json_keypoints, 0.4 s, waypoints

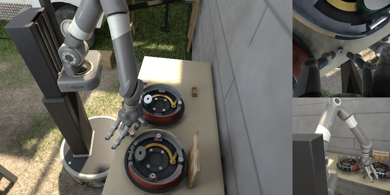R 331 -319 50, -5 -3 -100, -81 -59 6, 32, tips 0 -29 175, 30 122 160, 0 27 178, -30 118 163. Base. Camera 367 -839 827, 5 69 -73, 100 -7 0
{"arm": {"points": [337.3, -315.6, 170.0, 352.5, -304.1, 48.7, 310.4, -334.8, 51.7], "thumb": [0.0, -28.9, 175.5], "index": [30.3, 121.5, 159.9], "middle": [0.0, 26.7, 178.1], "ring": [-30.3, 117.9, 162.8]}, "base": [0.0, 0.0, 0.000]}

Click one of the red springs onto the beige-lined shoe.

{"arm": {"points": [337.6, -314.8, 149.6, 353.1, -304.0, 28.2, 310.3, -335.2, 31.5], "thumb": [0.0, -29.4, 175.6], "index": [30.3, 125.5, 155.9], "middle": [0.0, 27.1, 178.2], "ring": [-30.3, 121.4, 159.4]}, "base": [-0.1, 0.0, 0.000]}
